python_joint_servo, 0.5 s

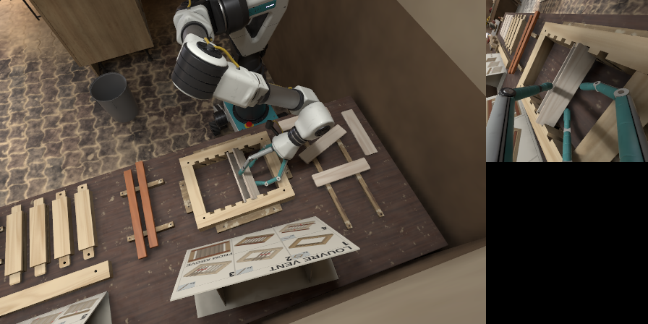R joints 129 16 -132 119 103 -94 4, 512 -223 32, -7 -71 -71, 6 70 -71, 65, tips 0 -41 200, 33 19 199, -33 20 199. Torso joints 194. Base. Camera 891 -364 930, -43 14 -89, 40 91 -5
arm.servo_j([2.249, 0.283, -2.306, 2.081, 1.804, -1.649, 0.066])
arm.gripper.move(0.065)
arm.move_thumb(0.000, -0.041, 0.200)
arm.move_index(0.033, 0.019, 0.199)
arm.move_middle(-0.033, 0.020, 0.199)
torso.move(0.194)
base.move(0.000, 0.000, 0.000)

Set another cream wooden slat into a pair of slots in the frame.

arm.servo_j([2.262, 0.266, -2.278, 2.067, 1.836, -1.668, 0.061])
arm.gripper.move(0.066)
arm.move_index(0.034, 0.019, 0.199)
arm.move_middle(-0.034, 0.020, 0.199)
